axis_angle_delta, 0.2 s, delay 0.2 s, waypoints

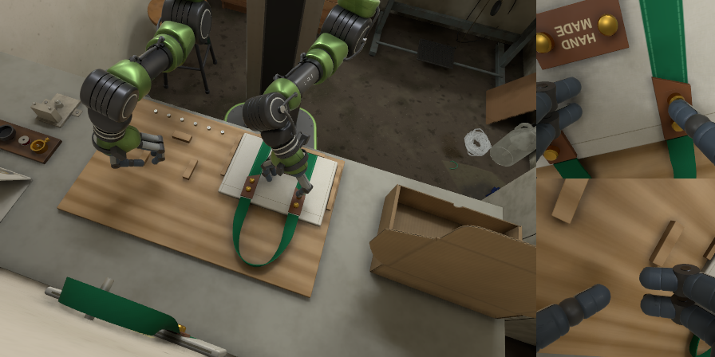R 526 -307 98, -11 33 -94, -32 88 34, 21, tips 0 -20 129, 12 18 130, -12 18 130. L 533 30 52, 4 4 -100, 56 83 5, 71, tips 0 44 143, 12 -44 146, -12 -43 146. Base. Camera 913 -41 800, -46 3 -89, -6 100 7

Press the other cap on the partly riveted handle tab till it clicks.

right position: 0.2 0.0 -0.1; rotation: -0.85 0.50 -0.13 0.2; gripper: 2.1; thumb: 0.0 0.0 0.0; index: 0.0 -0.1 0.0; middle: 0.0 0.0 0.0
left position: -0.2 0.0 -1.6; rotation: -0.62 0.73 -0.29 3.1; thumb: 0.0 0.1 0.3; index: 0.0 0.0 0.0; middle: 0.0 0.0 0.0
base: 0.0 0.0 0.0
